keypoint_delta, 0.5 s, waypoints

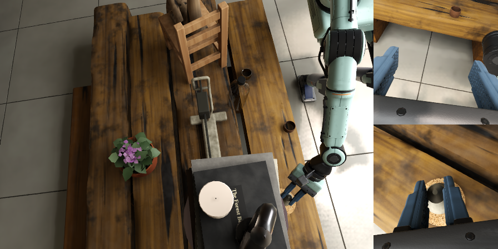R 231 992 94, -48 71 -51, -73 0 68, 23. L 692 938 366, -90 42 -14, -15 0 99, 94. Camera 1100, -11 93 35, 99 12 0

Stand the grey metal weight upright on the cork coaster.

R499503495494500505508501491 L500500500
